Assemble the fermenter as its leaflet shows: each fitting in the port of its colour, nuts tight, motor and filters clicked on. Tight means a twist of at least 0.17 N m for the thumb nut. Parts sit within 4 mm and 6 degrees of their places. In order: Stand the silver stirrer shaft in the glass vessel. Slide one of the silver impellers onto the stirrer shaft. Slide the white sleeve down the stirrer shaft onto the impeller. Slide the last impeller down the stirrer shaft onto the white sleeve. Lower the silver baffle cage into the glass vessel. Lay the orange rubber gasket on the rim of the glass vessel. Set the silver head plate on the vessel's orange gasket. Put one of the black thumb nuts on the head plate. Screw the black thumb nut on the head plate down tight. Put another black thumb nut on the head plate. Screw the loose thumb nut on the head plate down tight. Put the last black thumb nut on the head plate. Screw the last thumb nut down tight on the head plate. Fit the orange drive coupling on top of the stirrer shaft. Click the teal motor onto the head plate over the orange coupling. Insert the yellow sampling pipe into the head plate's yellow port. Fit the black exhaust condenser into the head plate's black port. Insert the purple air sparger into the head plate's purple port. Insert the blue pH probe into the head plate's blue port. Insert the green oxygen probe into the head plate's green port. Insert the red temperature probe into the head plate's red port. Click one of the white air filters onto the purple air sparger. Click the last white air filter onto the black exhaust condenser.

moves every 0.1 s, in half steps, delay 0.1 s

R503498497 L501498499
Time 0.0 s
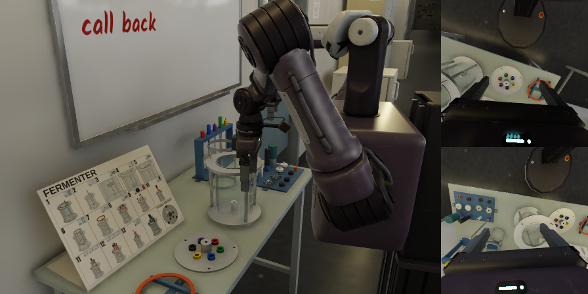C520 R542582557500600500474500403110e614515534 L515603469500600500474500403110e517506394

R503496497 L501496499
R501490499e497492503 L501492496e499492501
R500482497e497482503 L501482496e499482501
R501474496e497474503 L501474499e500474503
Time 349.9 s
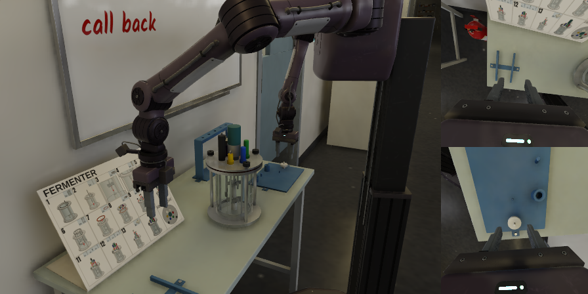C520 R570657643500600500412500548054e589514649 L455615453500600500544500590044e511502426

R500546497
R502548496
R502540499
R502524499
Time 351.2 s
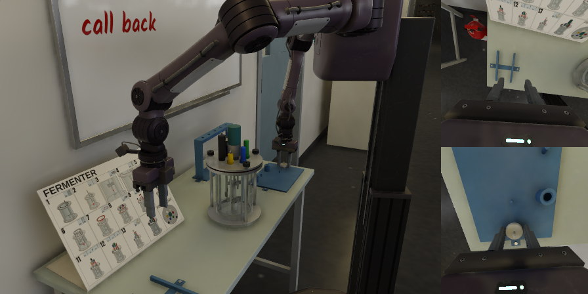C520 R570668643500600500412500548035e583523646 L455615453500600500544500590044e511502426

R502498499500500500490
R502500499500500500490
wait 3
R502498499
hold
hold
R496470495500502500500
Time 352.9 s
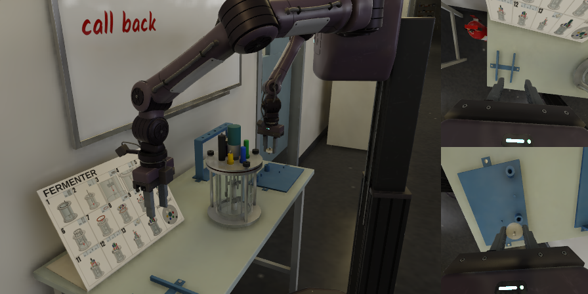C520 R549644632499600500418500557034e587510650 L455615453500600500544500590044e511502426

R434444443499510498500e459498495
R435442442499510498500e452498493
R435442439502512499500
R440444435502512499500
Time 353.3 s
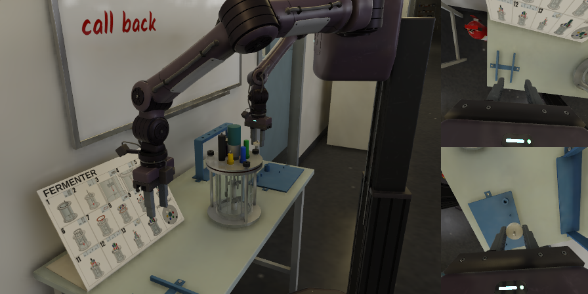C520 R534631620500600499423500564034e580509649 L455615453500600500544500590044e511502426

R442444434500510500500
R445444432500510500500
R448442429500510500500
R452442428500510500500
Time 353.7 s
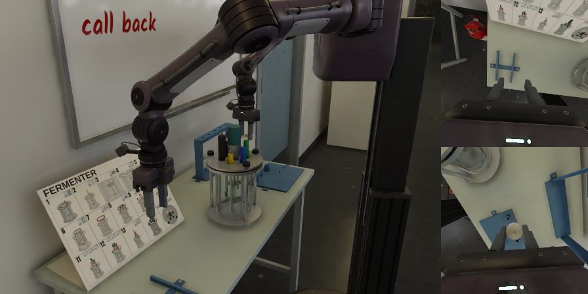C520 R521619606500600500429500571034e569509647 L455615453500600500544500590044e511502426

R455444425500510500500
R458444423500510500500
R462444422500510500500e427484460
R466444419500508500500e422464454
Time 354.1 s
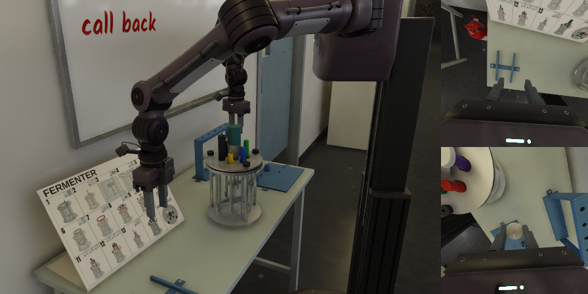C520 R510606589500600500435500576034e555509641 L455615453500600500544500590044e511502426

R467442418500508500500e421452444
R471442417500510500500e426438440
R477444417500508500500e433434433
R480444417500508500500e442440428
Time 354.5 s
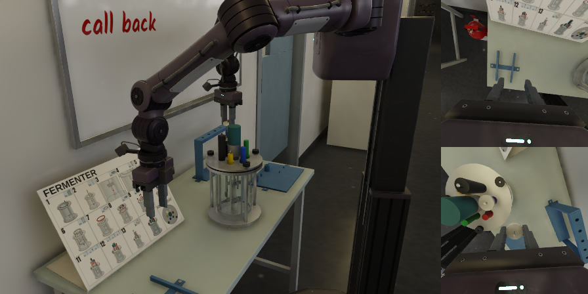C520 R502594571500600500440500580034e539498629 L455615453500600500544500590044e511502426

R482444413498508501500e449436425
R487454414499508498500e457446424
R491464418499508498500e464470426
R495486439498506501500
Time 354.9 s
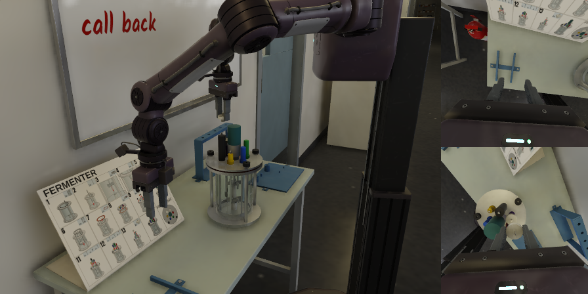C520 R498582552500600500445500584034e528485613 L455615452500600500544500590044e511502426

R497504463
R500508484
hold
R504500502
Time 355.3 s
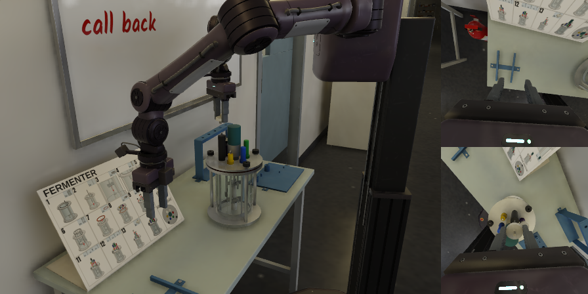C520 R496581542500600500448500585034e524485605 L455615452500600500543500590044e511502426

hold
hold
hold
hold
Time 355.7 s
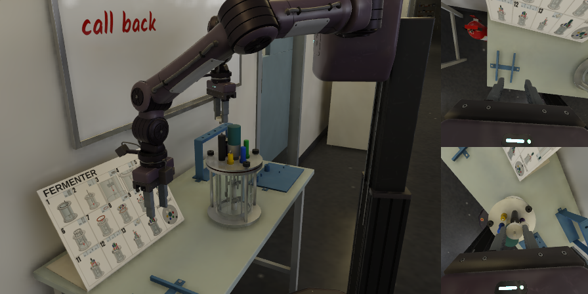C520 R496582542500600499448500585034e524485605 L455615453500600500544500590044e511502426

R504500505
hold
hold
R504498502
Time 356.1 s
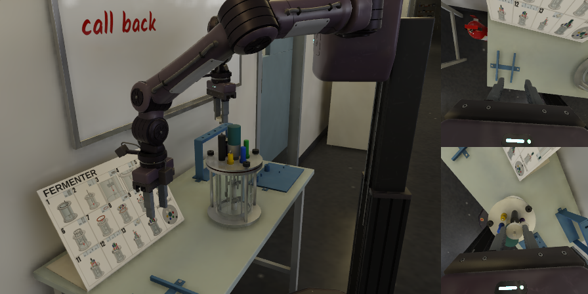C520 R496582542500600499448500585034e524485605 L455615452500600500543500590044e511502426

hold
hold
hold
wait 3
R503514503
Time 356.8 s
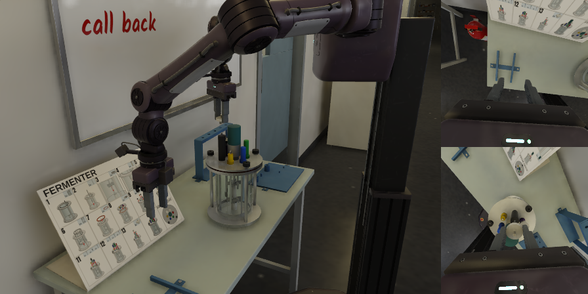C520 R497582542500600499448500585034e524485605 L455615452500600500544500590044e511502426

R503530503502502499500
R503534500
R503530500
R503524503
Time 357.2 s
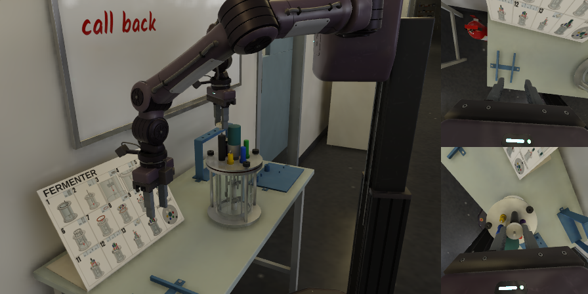C520 R497588542501600500448500586034e523488604 L455615452500600500544500590044e511502426

R503516503
R504508502
hold
hold
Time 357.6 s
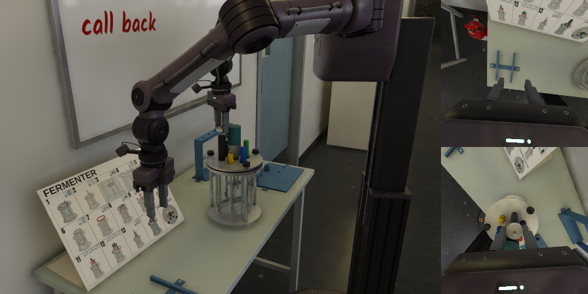C520 R497591542500600500448500586034e523490604 L455615452500600500544500590044e511502426

hold
hold
hold
hold
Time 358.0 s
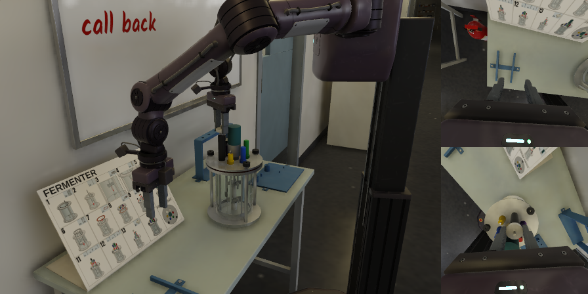C520 R497591542500600500448500586034e522490604 L455615452500600500544500590044e511502426

R505496503
hold
hold
R501500502
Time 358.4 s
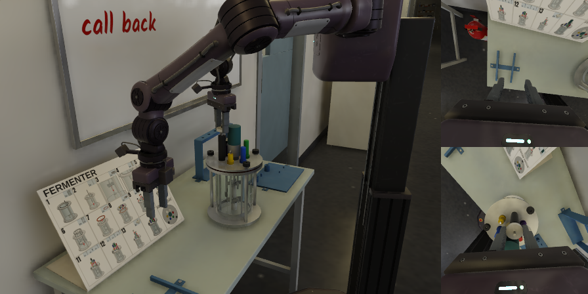C520 R497591542500600500448500586034e523490604 L455615452500600500544500590044e511502426

hold
R504502502
R504508502
R503512503
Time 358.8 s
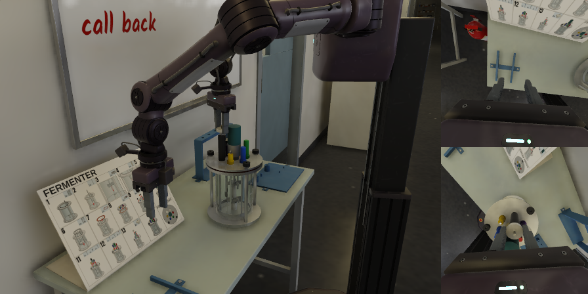C520 R497591542500600500448500586034e523490604 L455615452500600500544500590044e511502426

R503512503
R503516503
hold
R504510505
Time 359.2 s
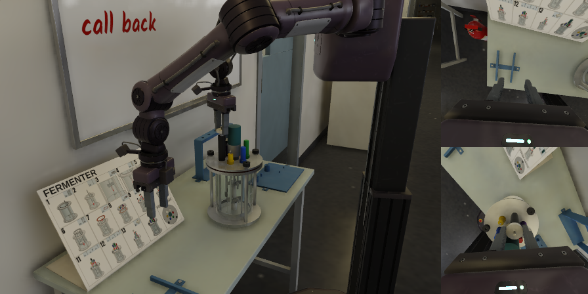C520 R497592542500600500448500586034e522491604 L455615452500600500544500590044e511502426

R504504505
R504500505
R505496503
R505494503
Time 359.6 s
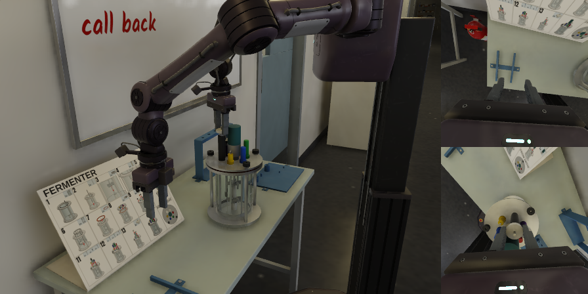C520 R497592542500600500448501586034e523491604 L455615452500600500544500590044e511502426

hold
hold
hold
hold
R503498503500500500510
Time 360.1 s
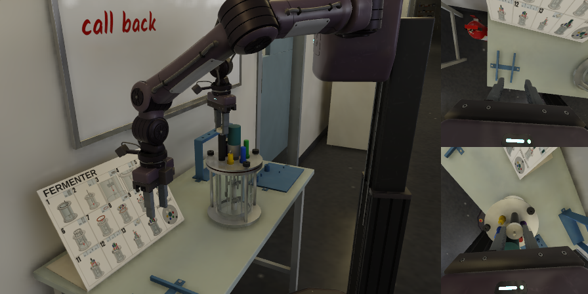C520 R497591542500600500448500586034e523491604 L455615452500600500543500590044e511502426

hold
hold
hold
hold
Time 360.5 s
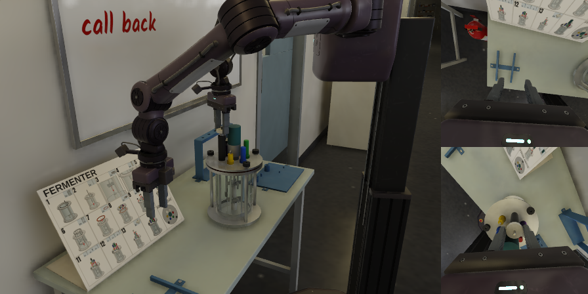C520 R497591542500600499448501586044e523491604 L455615452500600500544500590044e511502426

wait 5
R501500502
hold
hold
hold
R505468506
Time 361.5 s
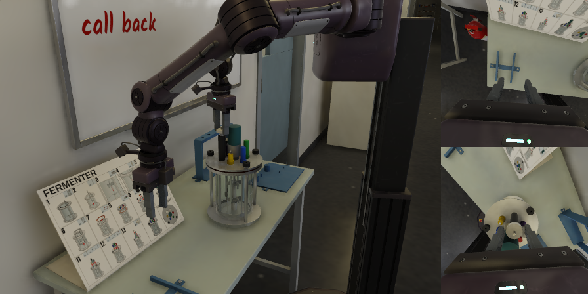C520 R497592542500600500448500586044e523491604 L455615452500600500544500590044e511502426

R504442517500500500516
R506452553
R509476592
R508494611500500500500e548486575
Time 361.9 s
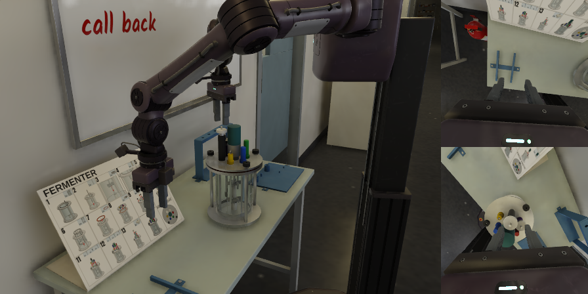C520 R497583547500600500448500586044e526486610 L455615452500600500544500590044e511502426

R506506615
R502510611
R501514607
R495516606
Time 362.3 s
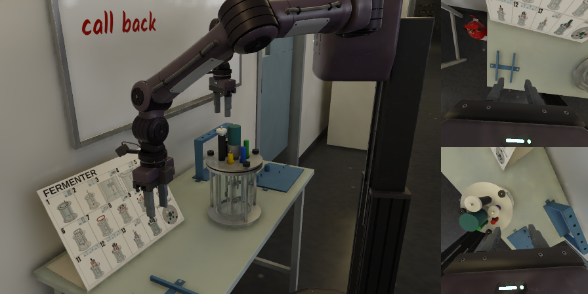C520 R498584572500600500448500586060e538484627 L455615453500600500544500590044e511502426

R494518607
R493522606e537508531
R490526606e529506522
R490526603e525506518
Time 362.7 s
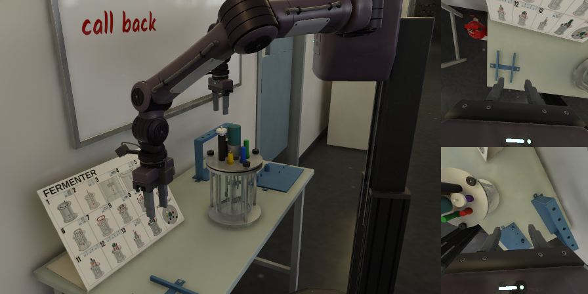C520 R496588596500600500448500586060e549486637 L455615452500600500543500590044e511502426

R491524597e520512514
R492518575e511520509
R499512551e505522506
R501504526e503514503
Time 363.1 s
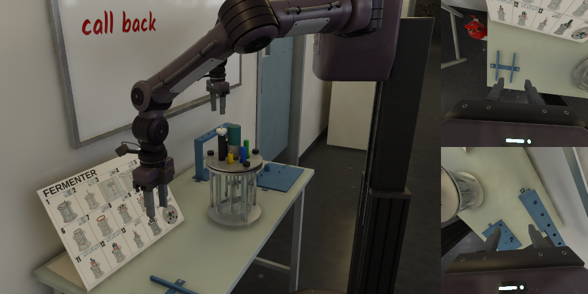C520 R493594616500600500448501586060e555489641 L455615453500600500543500590044e511502426

hold
hold
R502498496
hold
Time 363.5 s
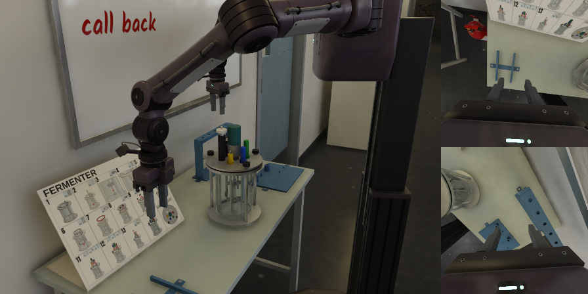C520 R493594620500600500448500586060e556491642 L455615453500600500544500590044e511502426

hold
R502498499
hold
R503498497
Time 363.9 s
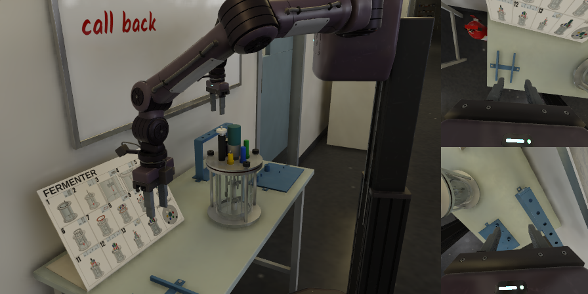C520 R493594619500600500448500586060e556491642 L455615453500600500544500590044e511502426

R503500497
hold
hold
hold
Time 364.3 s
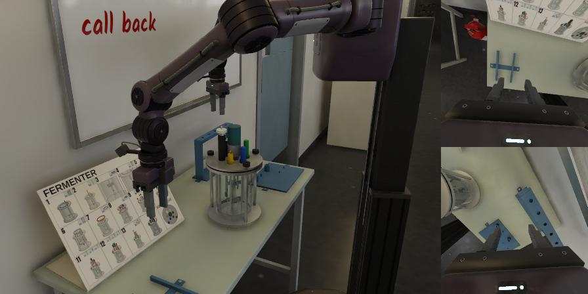C520 R493595619500600500448500586060e556491642 L455615453500600500544500590044e511502426

done
